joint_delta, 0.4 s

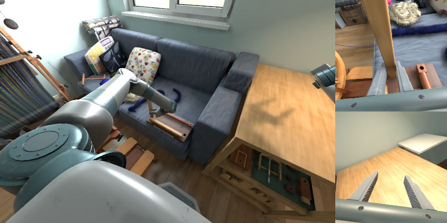R joints 73 32 -59 76 11 -74 -97, 933 -378 984, 82 -41 -39, -54 -78 -31, 70. L joints 75 36 -124 83 53 -89 -26, 587 488 573, 2 75 -66, 100 -3 -1, 24. Torso joints 578. Base. Head 32 49. Camera 123 41 1301, 56 35 -75, 52 -85 0

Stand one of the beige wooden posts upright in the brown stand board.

R500500500501500500500500 L500499500500500499501515 B500500500 E499500
